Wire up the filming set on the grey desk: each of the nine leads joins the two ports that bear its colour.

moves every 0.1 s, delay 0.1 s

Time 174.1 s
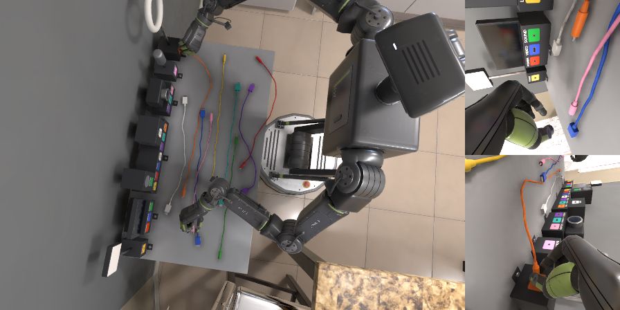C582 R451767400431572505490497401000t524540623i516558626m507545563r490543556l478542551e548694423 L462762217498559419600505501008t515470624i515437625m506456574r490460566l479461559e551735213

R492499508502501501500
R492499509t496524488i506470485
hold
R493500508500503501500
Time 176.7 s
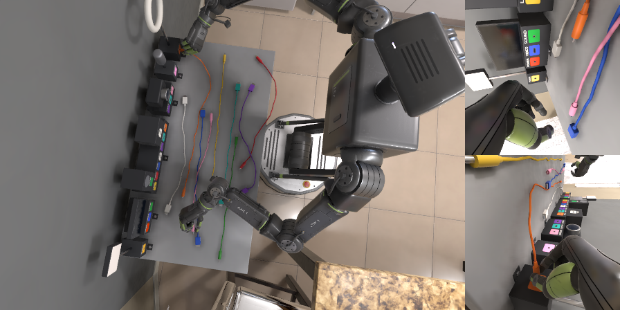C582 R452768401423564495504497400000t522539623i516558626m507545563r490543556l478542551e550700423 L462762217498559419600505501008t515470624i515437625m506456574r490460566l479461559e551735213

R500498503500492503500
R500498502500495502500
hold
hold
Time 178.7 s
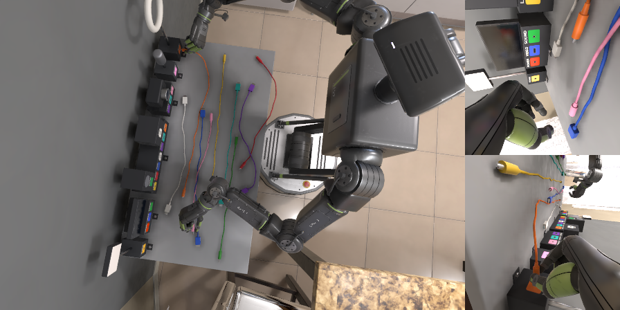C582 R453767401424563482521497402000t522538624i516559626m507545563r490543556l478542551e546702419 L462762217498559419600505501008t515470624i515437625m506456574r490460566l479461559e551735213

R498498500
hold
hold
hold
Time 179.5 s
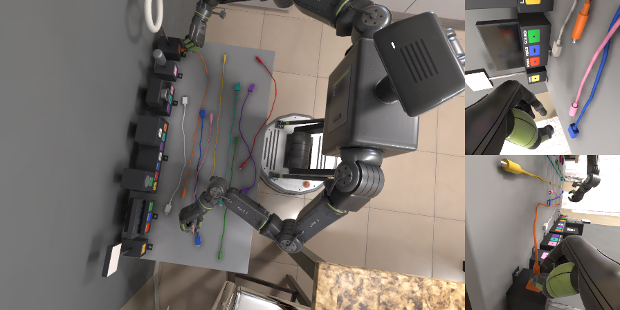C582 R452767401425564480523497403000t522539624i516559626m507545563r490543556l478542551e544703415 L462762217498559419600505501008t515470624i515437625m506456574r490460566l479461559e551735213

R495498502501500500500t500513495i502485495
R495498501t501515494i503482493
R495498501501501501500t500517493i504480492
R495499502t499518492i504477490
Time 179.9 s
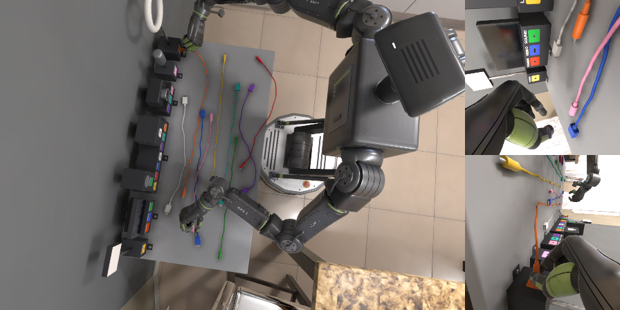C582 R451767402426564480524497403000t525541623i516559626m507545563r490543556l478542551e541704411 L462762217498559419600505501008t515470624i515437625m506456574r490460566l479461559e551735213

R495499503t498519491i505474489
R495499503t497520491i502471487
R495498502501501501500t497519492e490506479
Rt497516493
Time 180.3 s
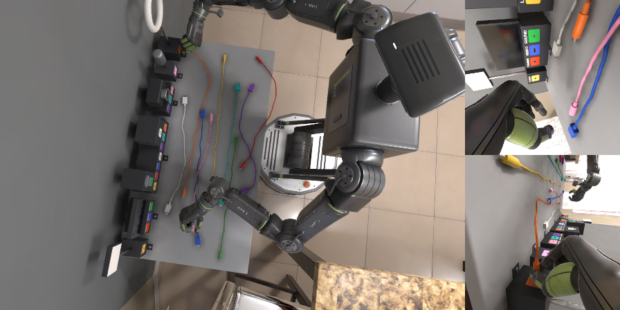C582 R450767402426564480524497403000t526544622i515560626m507545563r490543556l478542551e538706405 L462762217498559419600505501008t515470624i515437625m506456574r490460566l479461559e551735213

R496499503
hold
R496499504501502502500e500499503
Rt494514494e500499504
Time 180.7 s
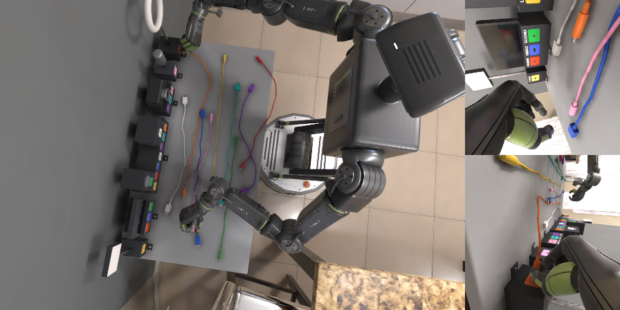C582 R450766401426564480524498403000t527545621i516560626m507545563r490543556l478542551e537706404 L462762217498559419600505501008t515470624i515437625m506456574r490460566l479461559e551734213

R497499504
R499500503500501500500
R501501502499501499500
hold
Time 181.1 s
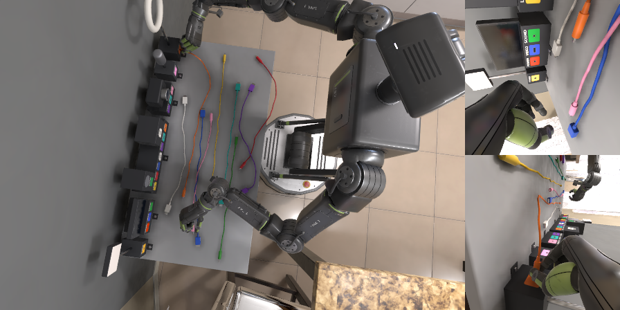C582 R450766401426564480524497403000t527545622i516560626m507545563r490543556l478542551e538706406 L462762217498559419600505501008t515470624i515437625m506456574r490460566l479461559e551734213

hold
R500500503
hold
Rt495512495i504478491
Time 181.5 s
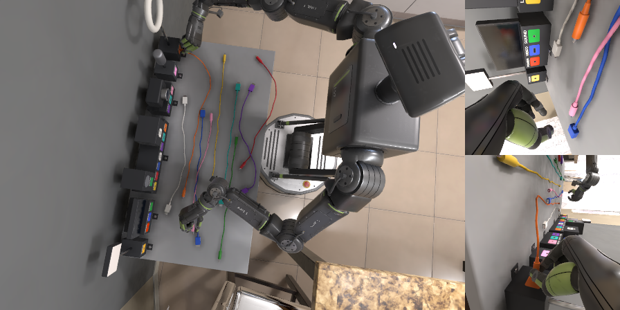C582 R450767401426564479524497403000t527544622i516559626m507545563r490543556l478542551e539705407 L462762217498559419600505501008t515470624i515437625m506456574r490460566l479461559e551734213

R499500502501502501500t498504499i501492498
R499501501501503501500t500499500i499501500
R500500501501504502500t500497500i499502500
R500499499t499495500i499504499
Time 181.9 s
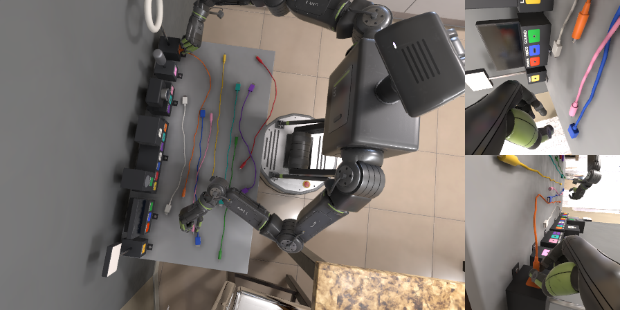C582 R450767402425564483521498402000t528543622i516563627m507545563r490543556l478542551e542703412 L462762217498559419600505501008t515470624i515437625m506456574r490460566l479461559e551734213

R501499499500502501500t493489502m500498503r500498504l501498503
Rt490489502i499502499m500497505r500499503l500499503
R503500498500504502500t491492502i500500499m500500506r500498507l501498505
R505500497501508503500t494496501i500499500m500500504r500499504l500499503
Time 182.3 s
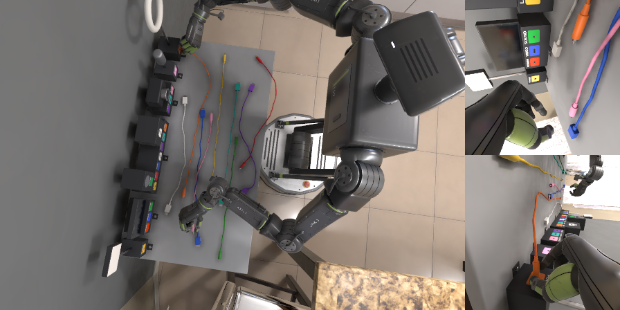C582 R450768401423563485517498402006t520533624i515565625m507543568r490542560l478540554e545702416 L462762217498559419600505501008t515470624i515437625m506456574r490460566l479461559e551734213

R506500498501509504500t495497501r500500504
R505500498501509504500i500499500m500500502r500500502l500500502
R505501497501509504500m500500502r500500502
R505500497501508504500m499500502r500500502
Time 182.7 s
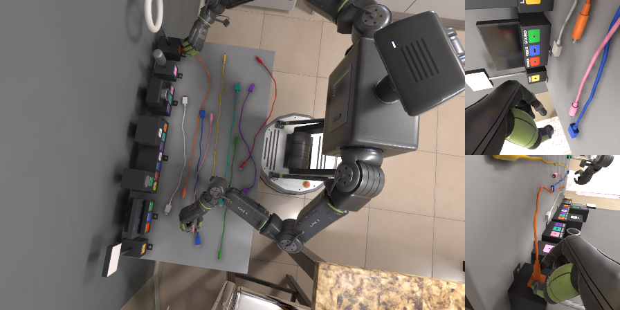C582 R451768401419558498503501400009t515530625i515564626m507543571r490541564l478540557e553701425 L462762217498559419600505501008t515470624i515437625m506456574r490460566l479461559e551734213

R504499499500505503500i500499500m499500502r500500502l501500502
R502499500500502501500m500500502r500499501
Rm500500502
Rm500501502
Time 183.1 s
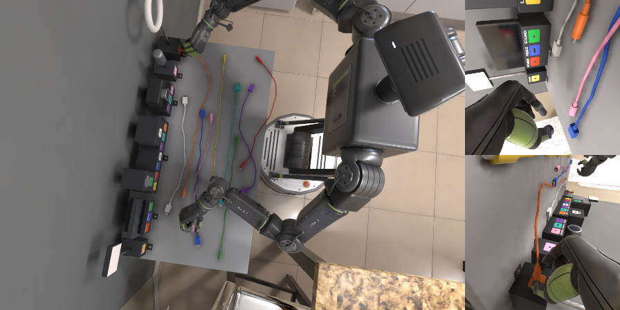C582 R452768401417556502498501400009t515529625i515564626m506543573r490540566l479540559e555702427 L462762217498559419600505501008t515470624i515437625m506456574r490460566l479461559e551734213

Rt500501500i500499500
hold
R501499499
R503500498500503501500
R506501497500506502500
R508500496500508503500
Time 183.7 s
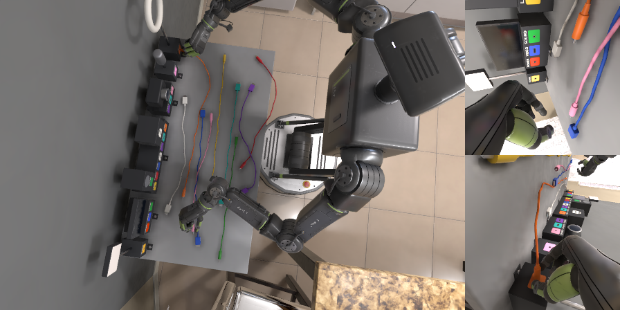C582 R452768400417556504496501400008t515530625i515563626m506544574r490540566l479540559e557702428 L462762217498559419600505501008t515470624i515437625m506456574r490460566l479461559e551734213

R508500496500509504500
R508501496500510504500
R508501496500510503500
R507500496500509503500
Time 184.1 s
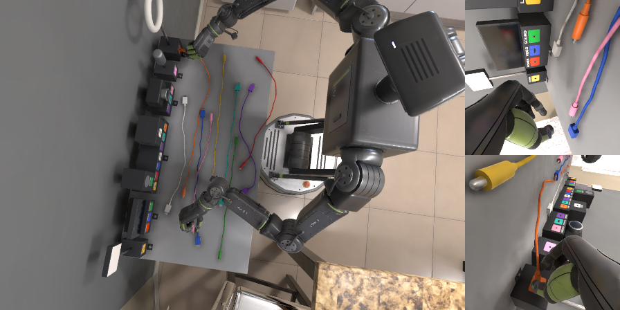C582 R455769399416552516482501402008t515530625i515563626m506544574r490540566l479540559e564706430 L462762217498559419600505501008t515470624i515437625m506456574r490460566l479461559e551734213

R506500496501507503500
R504500498501504502500
hold
hold
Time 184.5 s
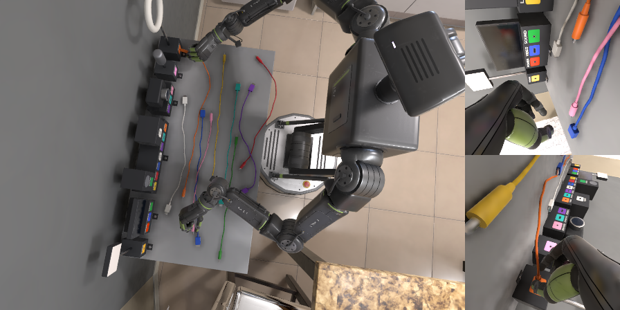C582 R457769398416549524473501404008t515530625i515563626m506544574r490540566l479540559e567710431 L462762217498559419600505501008t515470624i515437625m506456574r490460566l479461559e551734213

hold
Rt500506500i500494500
R501499500
Rt500506500i501494500
Rt500506500i501494500
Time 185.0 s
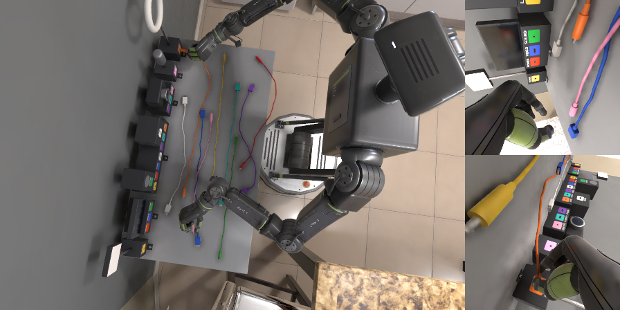C582 R457769398416549524473501404000t515536625i516557626m506544574r490540566l479540559e567710431 L462762217498559419600505501008t515470624i515437625m506456574r490460566l479461559e551734213

R501498502500496501500t500505500i501494500
R501497504500493501500t500504498i500495498
R500497505501492500500t501514495i502485495m500500498r500500498l500500499
R500497505501492500500t502522492i504478491m500500497r500500497l500500497
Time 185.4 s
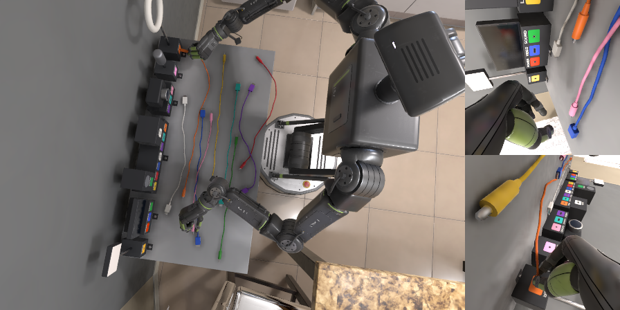C582 R457769399414548517482501402000t515536625i516552626m506544574r490540565l479540559e566708431 L462762217498559419600505501008t515470624i515437625m506456574r490460566l479461559e551734213

R499497506500492500500t502526491i504478491m500500497r500500497
R499496506500492500500m500500497r500500497l501500498
R499496503501495500500m500500497r500500497l501501498
Ri504478490m500500497r500500497l501501498
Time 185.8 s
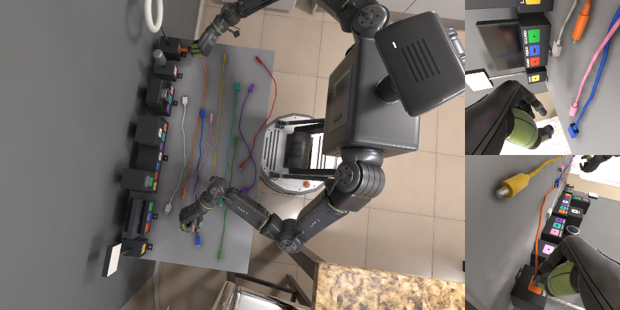C582 R458768400413548508492502400000t515538625i517552626m506544570r490540561l479540556e564706431 L462762217498559419600505501008t515470624i515437625m506456574r490460566l479461559e551734213

R498498500500500500500
Rt502525490m500500497r500501497l500500498
hold
Rt502526489i504475489m500500497r500501498l500500498
R496498499501504501500t503528488i505474488m500500497r499501498l500501498
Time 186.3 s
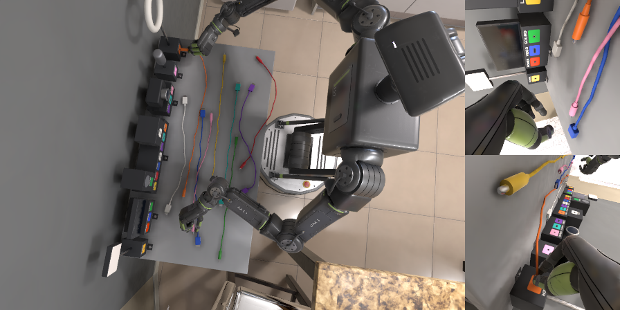C582 R458768400413549508492502400000t515538625i517553626m506544566r490541558l479540553e564706431 L462762217498559419600505501008t515470624i515437625m506456574r490460566l479461559e551734213

R495497498501507501500i505473487m500501498
R493496500502505500500m500501498r500501499
R492496502502502500500t502525490i504477490r500502499
R491496503502500501500t501520493i503483493m500500501r500501500
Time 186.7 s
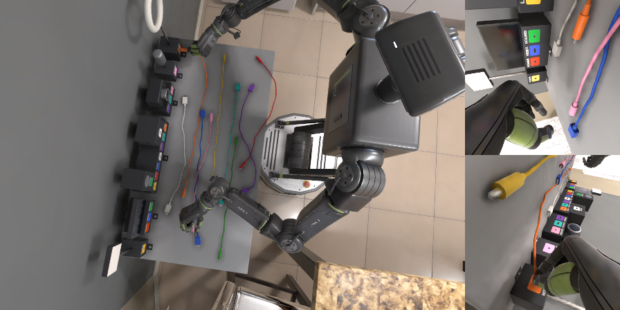C582 R457768400414549514487504401000t516539625i517551626m506545563r490542556l478541551e564705431 L462762217498559419600505501008t515470624i515437625m506456574r490460566l479461559e551734213

R489496503502500501500t500514495i502489496m500500502r500500501l500500501
R488496503t499512496i501492497m500499504r500499503l500499503
R488496503
Rm500499504r500499503l501499503
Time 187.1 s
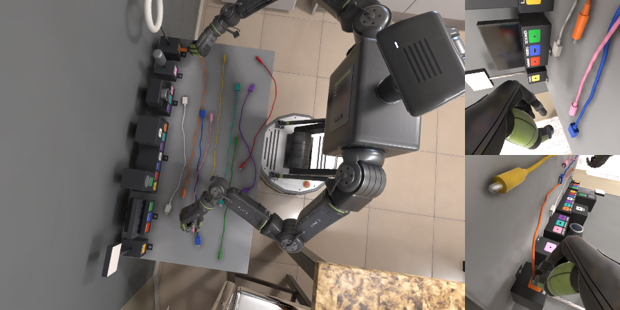C582 R456768401414549514487506401000t518537626i518551626m506544566r490542558l478541553e563705431 L462762217498559419600505501008t515470624i515437625m506456574r490460566l479461559e551734213

R489496501500501502500
R493497499497502502500
R497498497496502502500
R498498498497501501500m500500501r500500501l500500501
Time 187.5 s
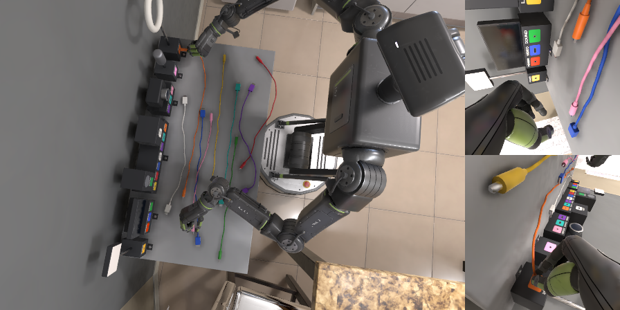C582 R457768400414549514486503401000t518537626i517551626m506543569r490541560l479540555e564706431 L462762217498559419600505501008t515470624i515437625m506456574r490460566l479461559e551734213

hold
hold
hold
R499499500t499511497i501492498r500500501
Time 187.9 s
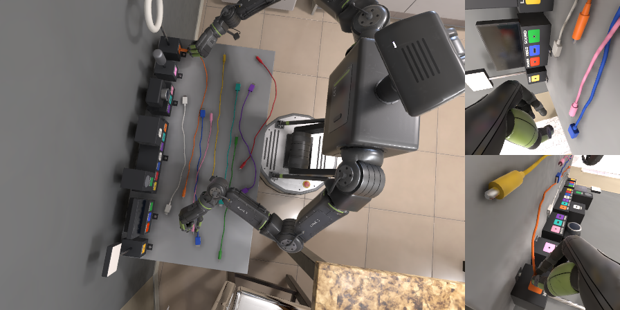C582 R457769400414549513486501401000t517537625i517552626m506543570r490541561l479540556e564707431 L462762217498559419600505501008t515470624i515437625m506456574r490460566l479461559e551734213

R501502500t498505498i500499499m500500502r500500502l500500501
R502502500t498497499i499505500m500500504r500499503l500499503
R502502500500501500500t498495499i498512501m500500504r500499503
Ri498514500r500500502
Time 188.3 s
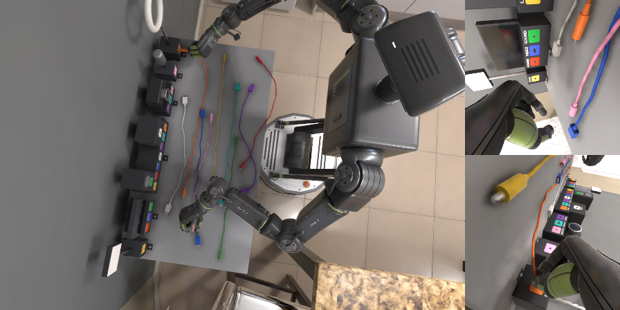C582 R457770400414549514485501401000t516535625i516555626m506543573r490540565l478539559e565708431 L462762217498559419600505501008t515470624i515437625m506456574r490460566l479461559e551734213

Ri498513499r500500502
Ri500502498
Ri500498499
hold
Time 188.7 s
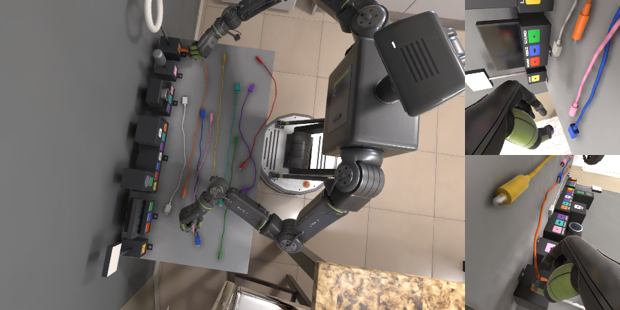C582 R457770400414549514485501401006t515532624i515563626m506543574r490540566l478539559e565708431 L462762217498559419600505501008t515470624i515437625m506456574r490460566l479461559e551734213

Ri500498500
Rt500505500i500495500
R501499500
R501500500t500505500i501494500
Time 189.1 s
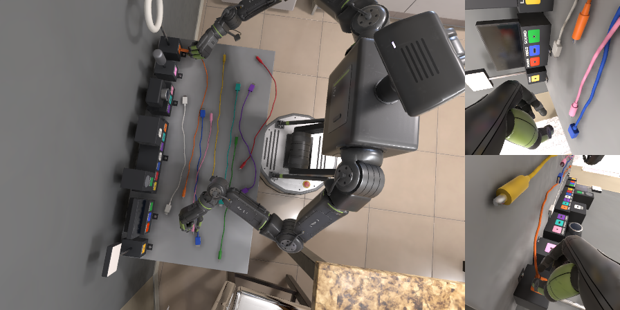C582 R457770400414549514485501401000t515536625i516558626m506543574r490540566l478539559e565708431 L462762217498559419600505501008t515470624i515437625m506456574r490460566l479461559e551734213

Rt500505500i501495500
Rt500505500i501494500
Rt501505498i501495498r500500499
Rt502516494i503483494m500500497r500500497l501500498
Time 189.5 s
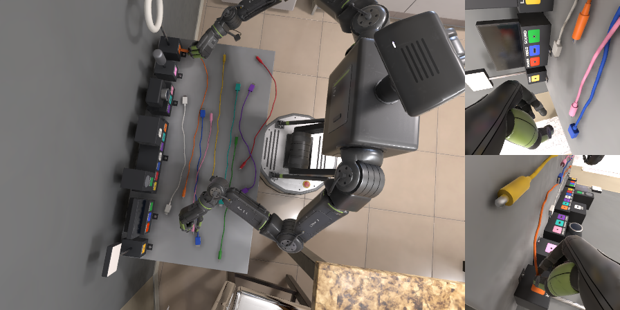C582 R458770400414549514485501401000t515538625i516555626m506543574r490540566l478539559e566708431 L462762217498559419600505501008t515470624i515437625m506456574r490460566l479461559e551734213

R500497499t502525490i504475489
R500495498t503526490i504474489m500500497r500500497l501501497
R499494499i503475488m500500497r500500497
R498494499m500500497r500500497l500500498
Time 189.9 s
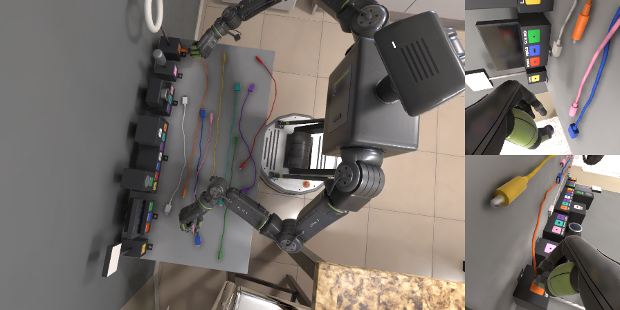C582 R457769399414549514485501401000t515540625i517553626m506543570r490540562l479540556e565707431 L462762217498559419600505501008t515470624i515437625m506456574r490460566l479461559e551734213

R497494500m500500497r500500497l500500498
R496496501500500501500m500500497r500500497l500500498
R495497502
R494497503m500500497r500501497l500501498
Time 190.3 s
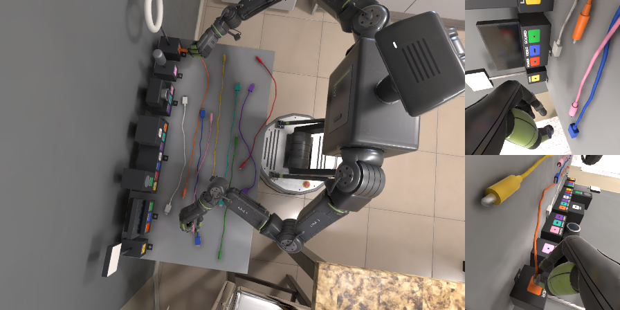C582 R457768399414549513485501401000t515540625i517554626m506544566r491540559l479540554e565707431 L462762217498559419600505501008t515470624i515437625m506456574r490460566l479461559e551734213

hold
R494497502
Rm500501498r499501499l500501499
hold
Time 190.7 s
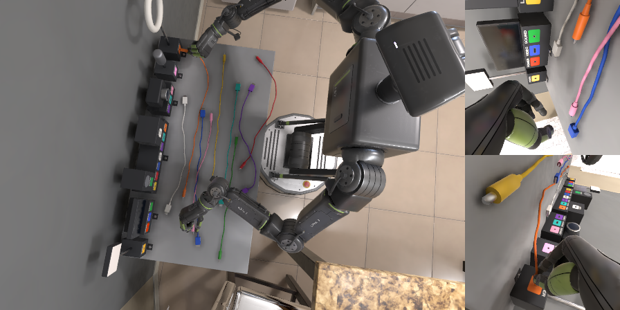C582 R457768399414549513485501401000t515540625i517553626m506544564r490541557l478541552e565707431 L462762217498559419600505501008t515470624i515437625m506456574r490460566l479461559e551734213

hold
R493496503r500502499
R492495504
R492495504501501501500t501522491i503478490
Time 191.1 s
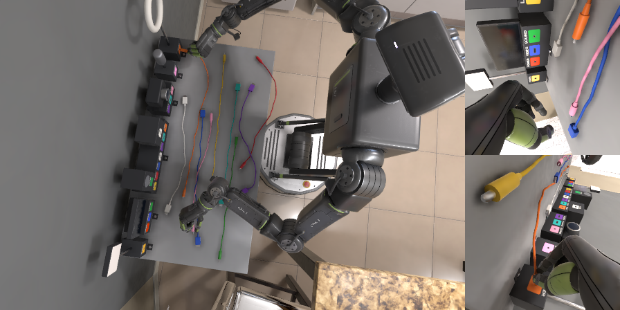C582 R457768399414549513485501401000t517541625i517553626m506545563r490543556l478542551e564707431 L462762217498559419600505501008t515470624i515437625m506456574r490460566l479461559e551734213

R491495504t500516494i502483494m500500501r500500501
R490495505500502502500t499510496i501489496m500500502r500499502l501499501
R490495505t498508497i500490497m500500504r500499503l501499502
R490496506t497510497m500499504r500499503l501499503
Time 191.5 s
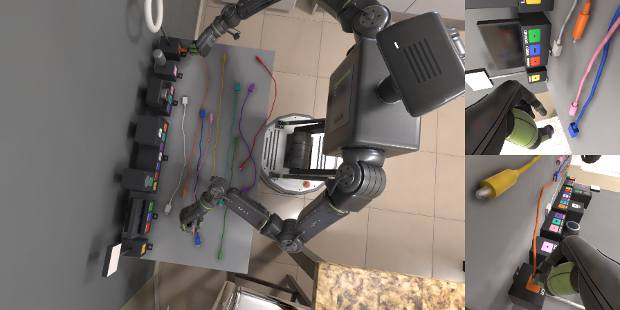C582 R456767400414549514484501401000t518538625i517551625m506544565r490542558l479541552e564706431 L462762217498559419600505501008t515470624i515437625m506456574r490460566l479461559e551734213

Rt498513496i501492497m500499503r500499503l500499503
hold
Rt499517495i502490496m500500501
hold
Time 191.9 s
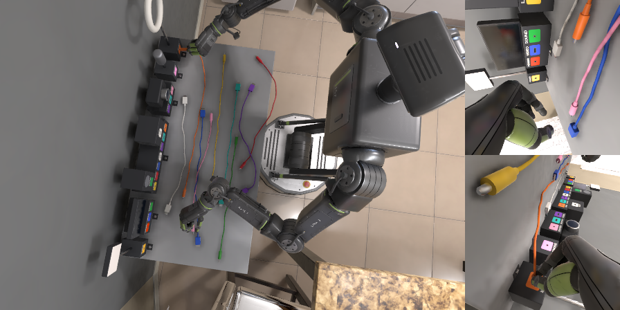C582 R456767400414549514484501401000t518536626i517549625m506543568r490541561l478540555e564706431 L462762217498559419600505501008t515470624i515437625m506456574r490460566l479461559e551734213

Rt498515496i501493497
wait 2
R491498502
R490498502
hold
R489498501
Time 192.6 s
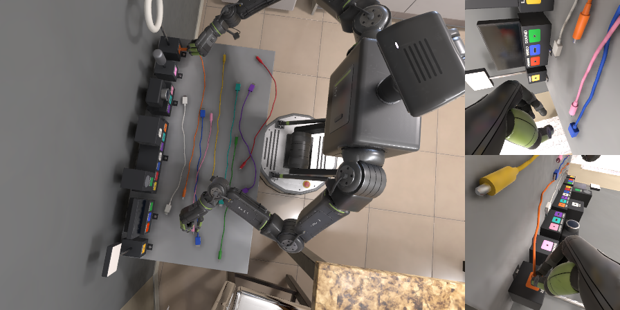C582 R456767400414549514484501401000t518536626i517548625m506544568r490541561l478540555e564706431 L462762217498559419600505501008t515470624i515437625m506456574r490460566l479461559e551734213

hold
R489498501
R488498501
hold
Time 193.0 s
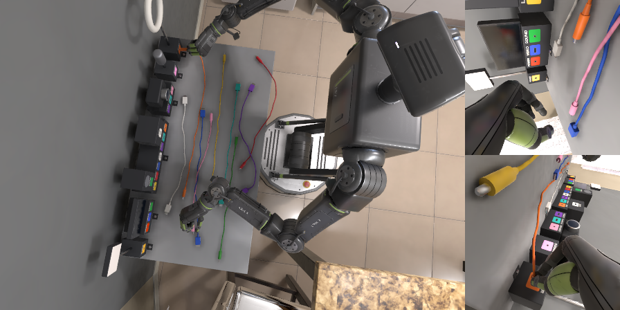C582 R456767400414549515484501401000t518535626i517548624m506544568r490541561l478540555e564707431 L462762217498559419600505501008t515470624i515437625m506456574r490460566l479461559e551734213

hold
hold
R489497500
R489497499
R489497498
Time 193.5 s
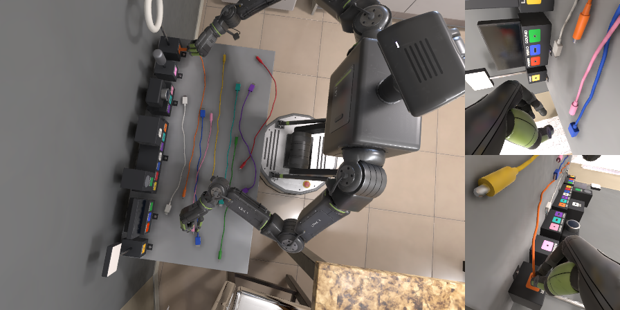C582 R456767400414549515483501401000t518535626i517548624m506544568r490541561l478540555e564706431 L462762217498559419600505501008t515470624i515437625m506456574r490460566l479461559e551734213

hold
R492498499t497517496m500500501r500500501l501500501
hold
Ri501494498
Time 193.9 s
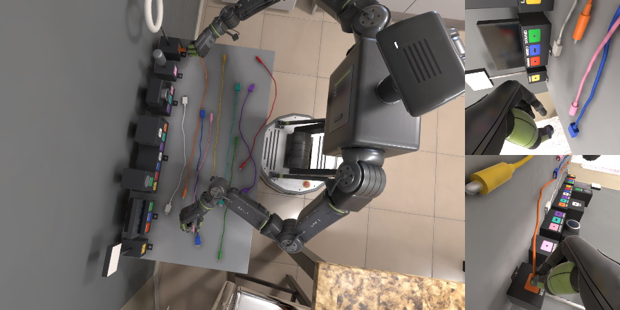C582 R455767399414549515483501401000t518536627i517548624m506544569r490541562l479540556e563707430 L462762217498559419600505501008t515470624i515437625m506456574r490460566l479461559e551734213

Ri501493498
hold
R493498500t497516495 L499501500
R497498501t497511497i501496499m500500501r500499501l500500501 L499503500
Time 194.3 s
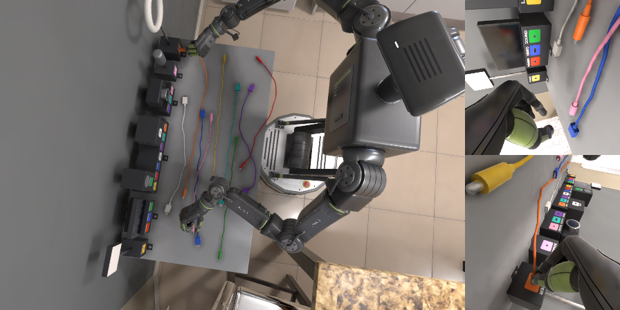C582 R455767399414549515483501401000t518538627i517550625m506544569r490541562l479540556e563706430 L462762217498559419600505501008t515470624i515437625m506456574r490460566l479461559e551734213

R502497502t497501498i500505500m500500503r500500502l500500502 L499507500
R504494501t497493498i498513501m500500505r500500502l500499502 L500512501500499500500
R506488500t497492498i498511499r500500502l500500502 L501514501500498500500
R510479498r500500502 L502512501
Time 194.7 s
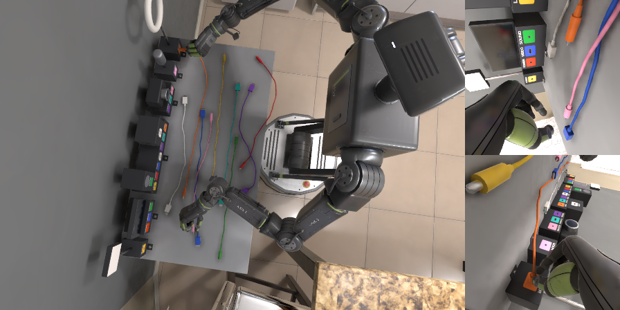C582 R456765400414548515483501401003t516534625i515561626m506544574r490541564l479539558e566705432 L462767217500559419600504503008t515470624i515437625m506456574r490460566l479461559e551736215

R513472495500501500500i500502500l500500501 L502507501500499500500
R514472486500507500500t500499500r500499501 L502503500
R514477475499512499500
R512484468499516499500e498501499
